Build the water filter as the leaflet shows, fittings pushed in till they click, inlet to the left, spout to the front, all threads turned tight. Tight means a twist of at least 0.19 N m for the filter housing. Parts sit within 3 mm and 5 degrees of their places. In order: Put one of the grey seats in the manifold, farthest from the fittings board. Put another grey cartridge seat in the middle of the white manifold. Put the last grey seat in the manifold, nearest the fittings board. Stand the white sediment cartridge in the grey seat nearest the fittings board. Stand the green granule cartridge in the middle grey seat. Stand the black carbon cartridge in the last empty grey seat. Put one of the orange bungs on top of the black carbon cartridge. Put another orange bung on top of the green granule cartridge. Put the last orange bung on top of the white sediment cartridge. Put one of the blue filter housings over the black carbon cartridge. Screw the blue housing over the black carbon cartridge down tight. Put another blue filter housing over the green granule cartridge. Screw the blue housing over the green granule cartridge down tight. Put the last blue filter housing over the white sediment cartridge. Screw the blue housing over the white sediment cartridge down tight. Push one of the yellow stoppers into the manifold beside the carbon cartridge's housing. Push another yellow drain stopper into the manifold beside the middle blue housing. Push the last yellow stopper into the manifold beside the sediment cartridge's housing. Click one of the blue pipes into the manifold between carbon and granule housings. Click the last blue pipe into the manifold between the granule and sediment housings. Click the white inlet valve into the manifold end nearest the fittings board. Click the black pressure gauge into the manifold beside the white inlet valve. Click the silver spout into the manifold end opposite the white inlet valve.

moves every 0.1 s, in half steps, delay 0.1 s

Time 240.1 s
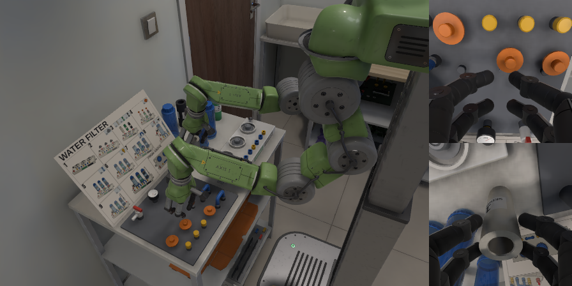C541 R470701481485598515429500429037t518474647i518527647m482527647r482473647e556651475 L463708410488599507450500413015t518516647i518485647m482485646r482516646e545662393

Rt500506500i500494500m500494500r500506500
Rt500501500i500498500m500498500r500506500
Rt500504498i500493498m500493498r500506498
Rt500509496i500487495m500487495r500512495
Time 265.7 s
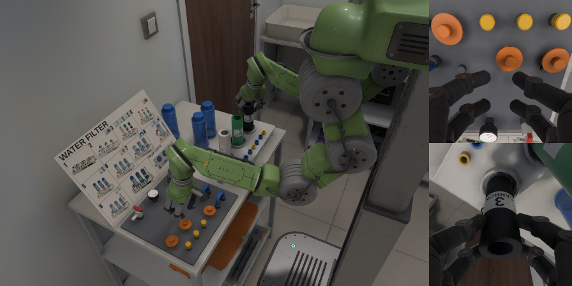C541 R525691520489592538403499474030t519477646i518523646m482522647r482478647e601660478 L463708409485598510446500416025t518521646i518480646m482480646r482521646e547663392

R502472501t500498500i500502500m500502500r500498500 L497508488510522516500
R501454506500502500500t500495500i500505500m500506500r500494500 L499508492510520513500
R506444515t500493500i500507500m500508500r500491500 L501506493507516511500
R511450537498506499500r500493500 L501504496505510507500
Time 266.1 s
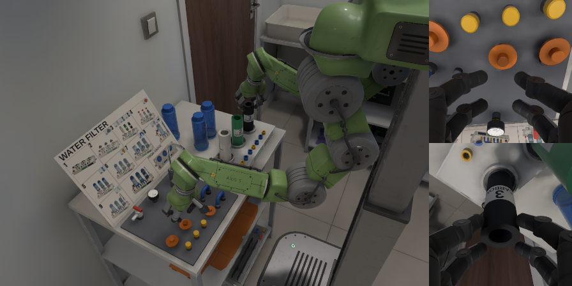C541 R525686520490592538403499475036t519474646i518526646m482525647r482475647e600658478 L462709408478595520433500425028t518522647i518478647m482478646r482522646e551665392

R517468559498508499500 L503504500505506504500
R529494579498510499500
R541518589498510499500m500501500
R550538588498510499500t500500501
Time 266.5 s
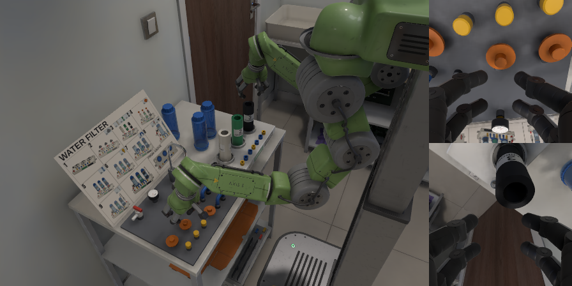C541 R528679532492592537402500480047t519468646i518531646m482531647r482468647e596655480 L462710407476594524429500429028t518522647i518478647m482478646r482522646e552666392

R555548582500510500500
R559556573500510500500
R564562564500510500500
R568564556500508500500e519516489
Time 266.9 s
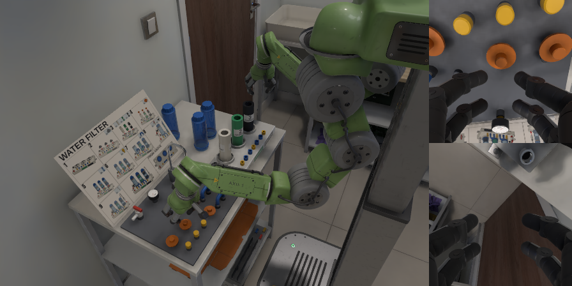C541 R539689549495593536401500487047t519468647i518532646m482532647r482468647e597660481 L462710408476594524430500429028t518522647i518478647m482478646r482522646e553666392

R571566552500508500500e520512485
R576568546500508500500
R580568538500508500500
R582566532500508500500
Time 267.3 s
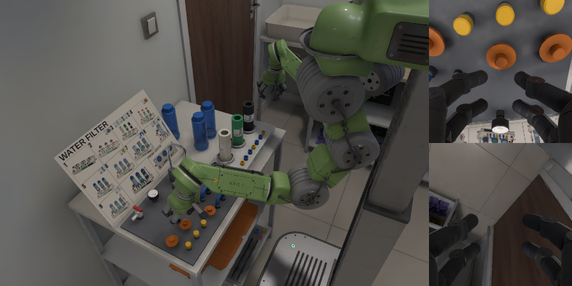C541 R557705562498594535400500494047t519468647i518532646m482532647r482468647e601664478 L462710408476594524430500429028t518522647i518478647m482478646r482522646e552666392

R581564524500508500500
R571558513
R558550508
R536536503501502498500
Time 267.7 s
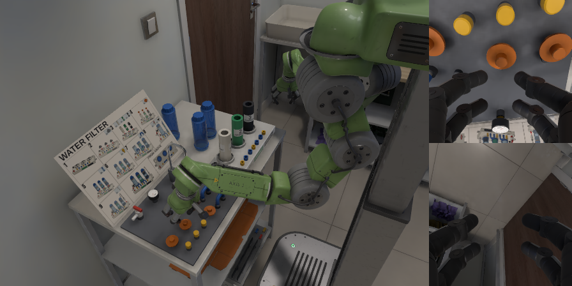C541 R571717566499594534400499498047t519468647i518532646m482532647r482468647e603666475 L462710408476594524430500429028t518522647i518478647m482478646r482522646e552666392

R518524499
R507512498
hold
hold
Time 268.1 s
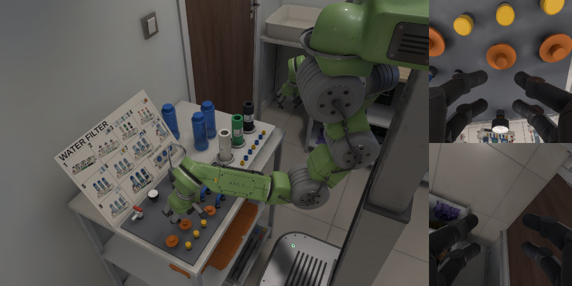C541 R576723567500594534400500499047t519468647i518532646m482532647r482468647e603666473 L462710408476594524430500429028t518522647i518478647m482478646r482522646e553666392

hold
hold
L501500498
L500500497
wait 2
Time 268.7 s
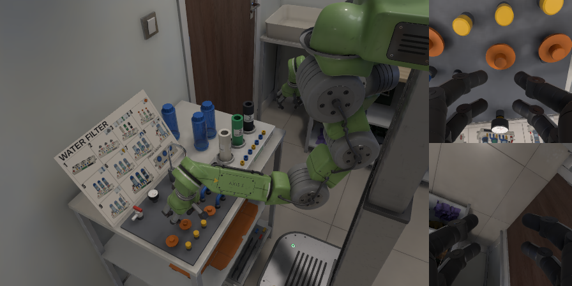C541 R576723567500594534400500499047t519468647i518532646m482532647r482468647e603666473 L462710407476594524430500429028t518522647i518478647m482478646r482522646e552666392

hold
L503508500
L503516500
L503526500500502500500
L503530500
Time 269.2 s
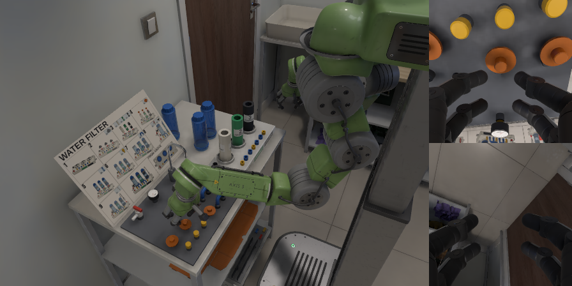C541 R576723567500594534400500499047t519468647i518532646m482532647r482468647e603666473 L462713407476594524429500429028t518522647i518478647m482478646r482522646e553666392

L503526500
L501516498
L501506498
hold
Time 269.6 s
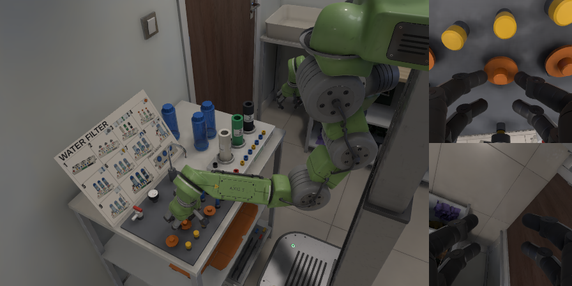C541 R576723567500594534400500499047t519468647i518532646m482532647r482468647e603666473 L462718407476594524429500430028t518522647i518478647m482478646r482522646e553667392

hold
Lt500495500i500505500m500504500r500496500
hold
Lt500495500i500505500m500504500r500496500
Lt500499500i500501500m500505500r500496500
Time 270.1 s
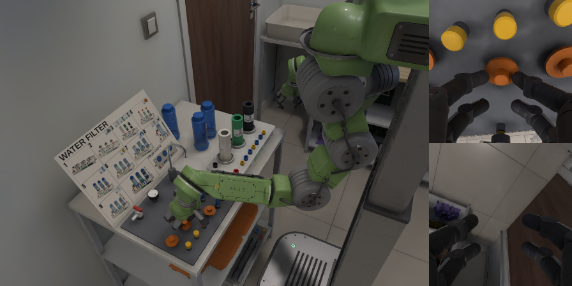C541 R576723567500594534400500499047t519468647i518532646m482532647r482468647e603666473 L462718407476594524429500430023t518519647i518480647m482480646r482520646e553667392

Lr500496500
Lt500500499m500505500r500496500
Lm500505500r500496500
Lm500505500r500496500
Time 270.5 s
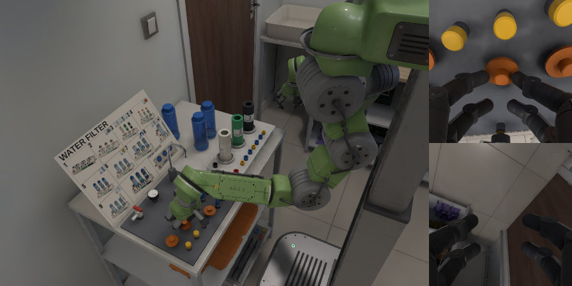C541 R576723567500594534400500499047t519468647i518532646m482532647r482468647e603666473 L462718407476594524429500430023t518519647i518480647m482485646r482515646e553667392

Lm500505500r500496500
Lm500505500r500496500
Lm500505500r500496500
Lm500505500r500495500
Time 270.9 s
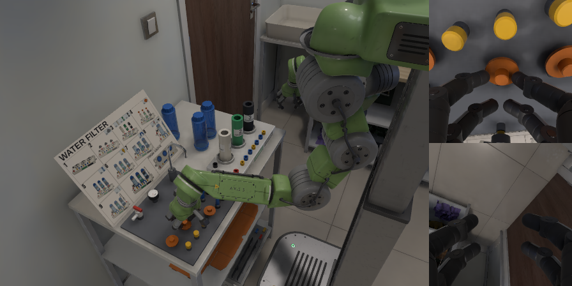C541 R576723567500594534400500499047t519468647i518532646m482532647r482468647e603666473 L462718407476594524429500430023t518519646i518480647m482491647r482511646e553667392

Lr500495500
Li500502499m500501499r500499499
Lt500496499i500508498m500507497r500494497
Lt500494498i500511496m500510495r500492495
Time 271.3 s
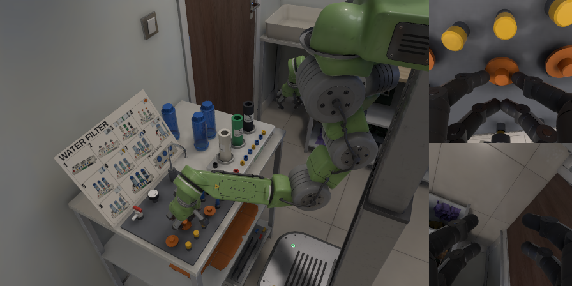C541 R576723567500594534400500499047t519468647i518532646m482532647r482468647e603666473 L462718407476594524429500430023t518519646i518480647m482494647r482508647e553667392

L500492500m500509496r500492496
L500478500t500493498
L501454506i500511496m500509496r500492497
L500428516r500491496
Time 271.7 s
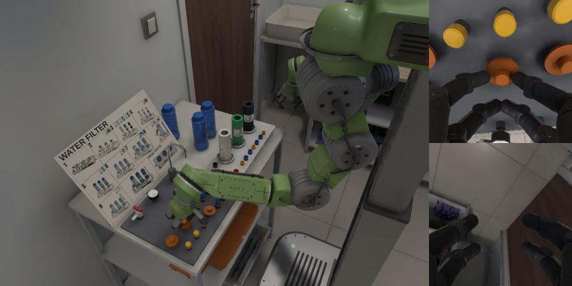C541 R576723567500594534400500499047t519468647i518532646m482532647r482468647e603666473 L462716407476594524429500430023t518520647i518481647m482495646r482507646e553667392

L503410531t500492497i500513496m500510495r500490496
L508404545500500500500t500490496i500514495m500511494r500489495
L514408560500498500500t500489496i500516494m500513493r500487494
L519416572501496498500t500488496i500518493m500514493r500485493
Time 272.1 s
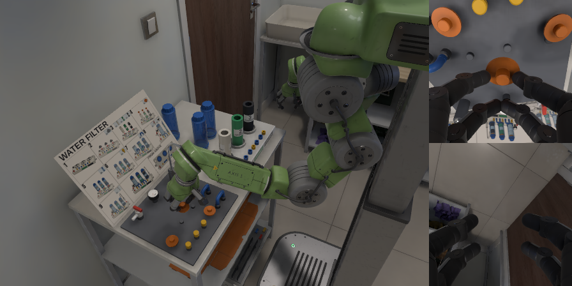C541 R576723567500594534400500499047t519468647i518532646m482532647r482468647e603666473 L462699414475594524429499429023t518520647i518481647m482496646r482507646e551663392

L526424580501496498500m500515493
L532432585501496498500
L537440588501494498500
L543448591501494498500
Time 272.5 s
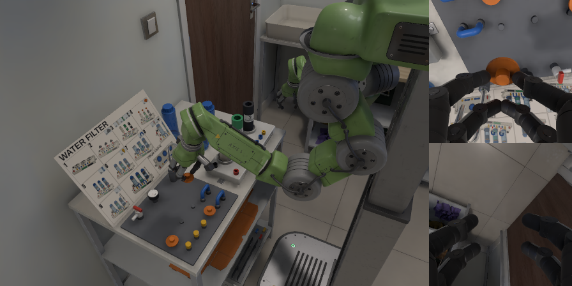C541 R576723567500594534400500499047t519468647i518532646m482532647r482468647e603666473 L468682430475594523432499427023t518520647i518481647m482496646r482507646e549658393

L549456593501494498500
L550462594503494500500
L554468596503496500500
L555472595501496498500e486486530
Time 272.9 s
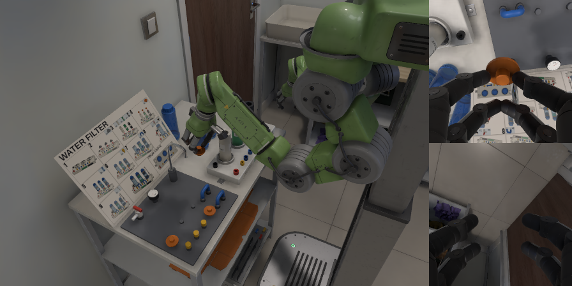C541 R576723567500594534400500499047t519468647i518532646m482532647r482468647e603666473 L477672450473594522435499424023t518520647i518481647m482496646r482507646e547653396

L558478595501494498500
L558482595501494498500
L559488596501494498500
L560490594503494500500
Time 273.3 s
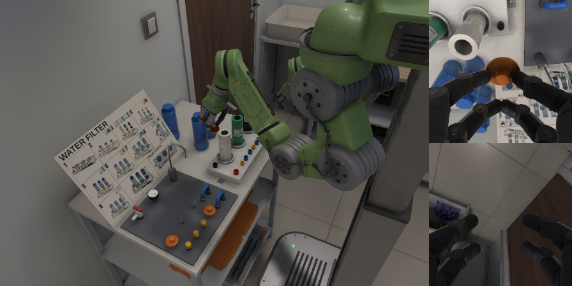C541 R576723567500594534400500499047t519468647i518532646m482532647r482468647e603666473 L491667473473594520439499421023t518520647i518481647m482496646r482507646e544648406

L560496594503494500500
L560500594503494500500
L563504594503494500500
Re500498500 L562508593503496500500e506490566
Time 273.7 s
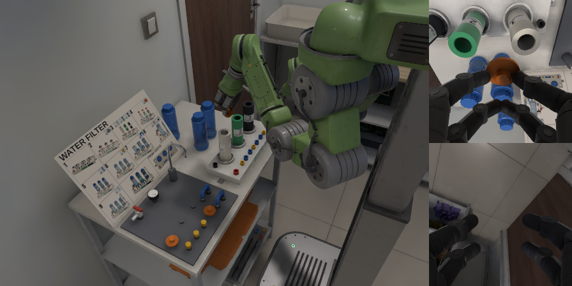C541 R576723567500594534400500499047t519468647i518532646m482532647r482468647e603666473 L502667491472594519443499418023t518520647i518481647m482496646r482507646e544645415

L559514593501496498500e509490569
L556520591501494498500e513486567
Re500498500 L550526581503494500500e514490560
L542530566502494501500
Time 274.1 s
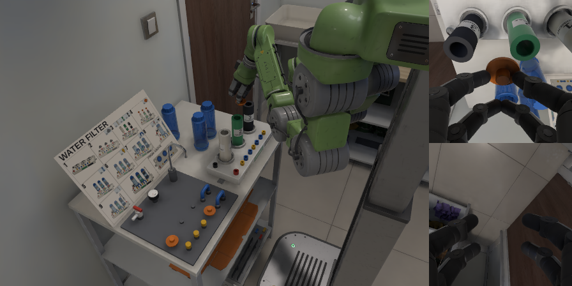C541 R576723567500594534400500499047t519468647i518532646m482532647r482468647e603666473 L515670511471594517447499415023t518520647i518481647m482496646r482507646e546641430

L529528547503496500500
L515524522503498500500
L505518507
hold
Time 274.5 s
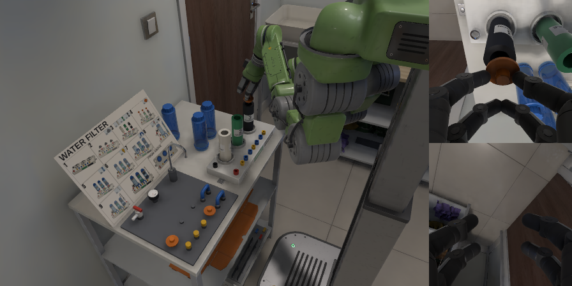C541 R576723567500594534400500499047t519468647i518532646m482532647r482468647e603666473 L522676522470594516450499413023t518520647i518481647m482496646r482507646e548640438

hold
hold
hold
hold
hold
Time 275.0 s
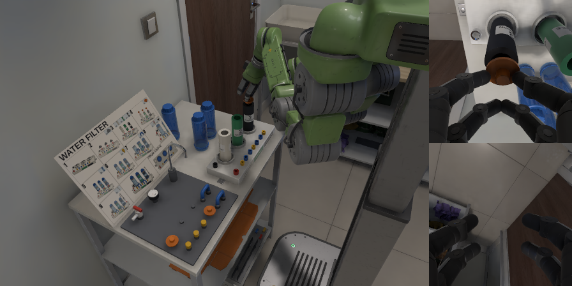C541 R576723567500594534400500499047t519468647i518532646m482532647r482468647e603666473 L522677522470594517450500414023t518520647i518481647m482496646r482507646e548641438

hold
L499498494
hold
hold
hold
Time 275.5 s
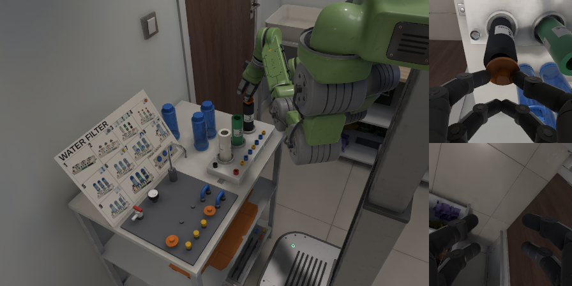C541 R576723567500594534400500499047t519468647i518532646m482532647r482468647e603666473 L521677522470594517450500414023t518520647i518481647m482496646r482507646e548641438

L503504500
L502510501
L503514500
L501518498
L500516497
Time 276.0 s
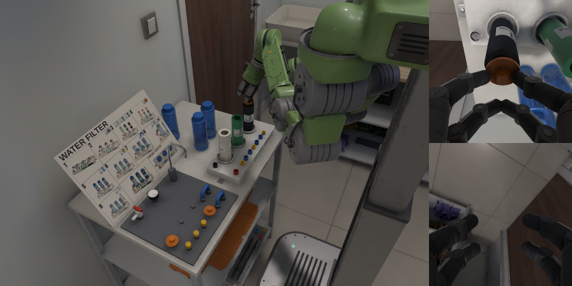C541 R576723567500594534400500499047t519468647i518532646m482532647r482468647e603666473 L522679522470594517450500414023t518520647i518481647m482496646r482507646e548642438

L500512497
L502506497
hold
hold
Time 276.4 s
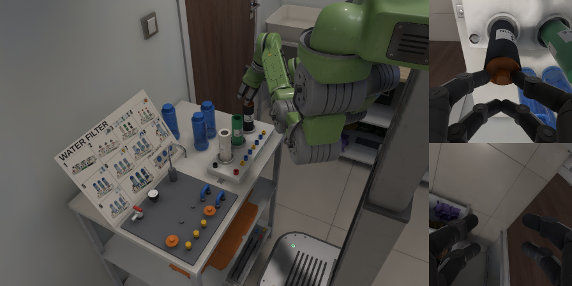C541 R576723567500594534400500499047t519468647i518532646m482532647r482468647e603666473 L522682522470594517450500414023t518520647i518481647m482496646r482507646e548643437

hold
L500500497t500489496i500516494m500512493r500488494
Lt500494498i500509497m500500498r500499498
Lt500500499i500500499m500487500r500511500
Lt500502500i500497500m500483501r500515501
Lt501502500i500496500
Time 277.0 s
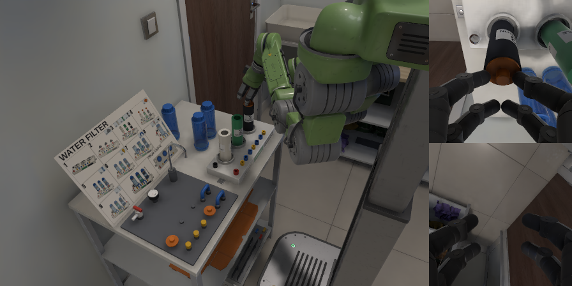C541 R576723567500594534400500499047t519468647i518532646m482532647r482468647e603666473 L522682522470594517450500414023t518520646i518481646m482489645r482512645e548643437

hold
hold
Lt500502500i500499500
Li500501500
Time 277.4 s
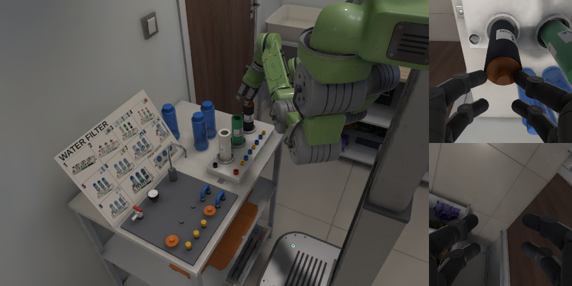C541 R576723567500594534400500499047t519468647i518532646m482532647r482468647e603666473 L522682522470594517450500414028t519522646i518477647m482478647r482522646e548643437

L500498497i500501500
L501490496
L501478496
L495468483500500497500t500499500
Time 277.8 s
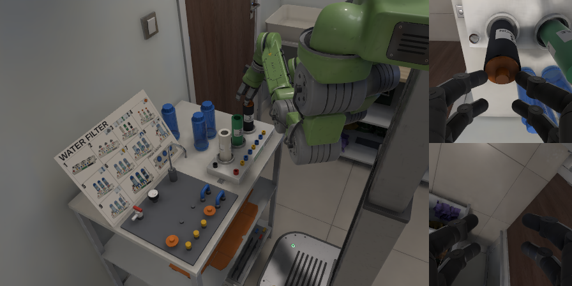C541 R576723567500594534400500499047t519468647i518532646m482532647r482468647e603666473 L522680522470594517450500414029t519523646i518478647m482478647r482522646e548642437

L484462462
L472468436498500496500
L462478416497500495500
L454488404
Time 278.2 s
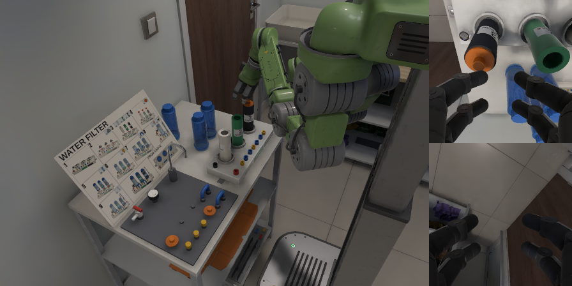C541 R576723567500594534400500499047t519468647i518532646m482532647r482468647e603666473 L517674513473595517449500414028t519522646i518478647m482478647r482522646e547642433

L452496400498498496500
Re500498500 L451504402495498496500e492520437
L448508402495500496500
L448512402495500496500
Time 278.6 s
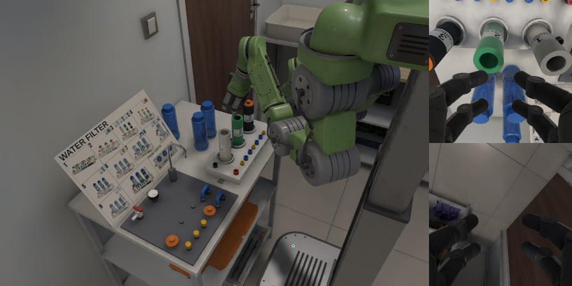C541 R576723567500594534400500499047t519468647i518532646m482532647r482468647e603666473 L507674493475596515450501414028t519522646i518478647m482478647r482522646e545645418

L449514403495500496500
L449516403
L448520402497498498500
L449522403497498498500
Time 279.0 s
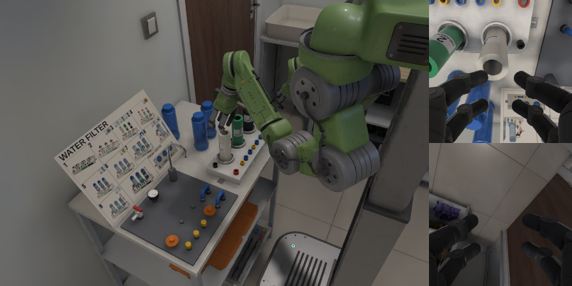C541 R576723567500594534400500499047t519468647i518532646m482532647r482468647e603666473 L495677472478597514449501414028t519522646i518478647m482478647r482522646e545649405

L448522405497500498500
Re500498500 L450524406495500496500e507518475
L450526406
L450526409497500498500
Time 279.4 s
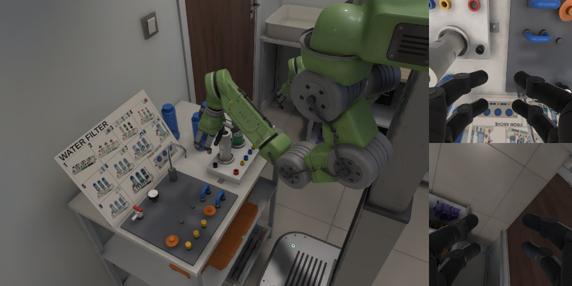C541 R576723567500594534400500499047t519468647i518532646m482532647r482468647e603666473 L484682452481597512450501414028t519522646i518478647m482478647r482522646e547652397

L450528409497500498500
L448530408497498498500
L450532409497498498500
L451534407497500498500
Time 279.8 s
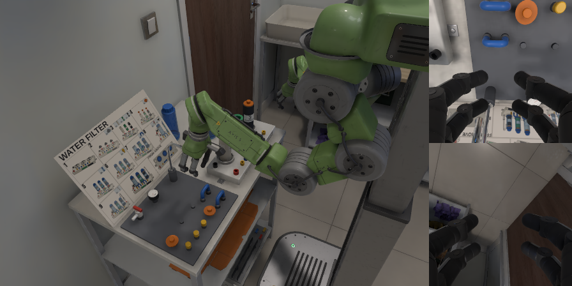C541 R576723567500594534400500499047t519468647i518532646m482532647r482468647e603665473 L473689433484598511450501413028t519522646i518478647m482478647r482522646e547655394

L451534407496500499500
L453536409496500499500
L454540410496500499500
L456542411
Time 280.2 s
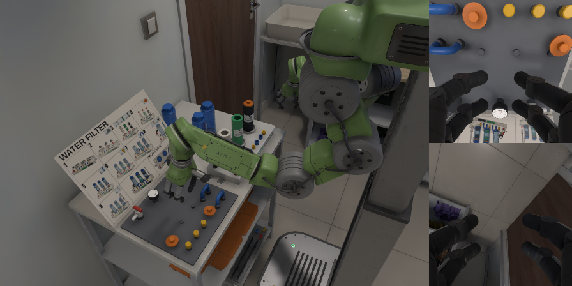C541 R576723567500594534400500499047t519468647i518532646m482532647r482468647e603665473 L462697414486599509449501414028t519522646i518478647m482478647r482522646e544657394

L457544412497498498500
L463546422
L472544436497500500500
L482536455
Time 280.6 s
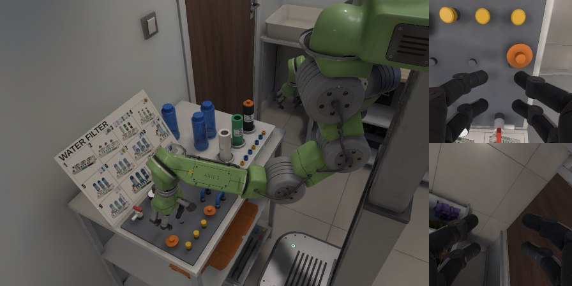C541 R576723567500594534400500499047t519468647i518532646m482532647r482468647e603665473 L454706397488599508450502413028t519522646i518478647m482478647r482522646e537660392

L490526474
L496516489
hold
hold
